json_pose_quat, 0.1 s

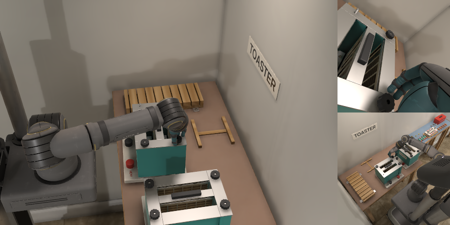R 440 -64 174, 0 0 -100, 48 88 0, 33, tips 13 16 104, 18 62 105, 3 62 106. Base. Camera 271 -900 1009, 13 75 -65, 99 -16 0
{"arm": {"position": [0.440, -0.064, 0.174], "rotation": [0.003, 0.247, 0.969, -0.001], "gripper": 0.033, "thumb": [0.013, 0.016, 0.104], "index": [0.018, 0.062, 0.105], "middle": [0.003, 0.062, 0.106]}, "base": [0.000, 0.000, 0.000]}

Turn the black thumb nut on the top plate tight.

{"arm": {"position": [0.440, -0.063, 0.171], "rotation": [0.003, -0.065, 0.998, 0.000], "thumb": [0.012, 0.016, 0.104]}}
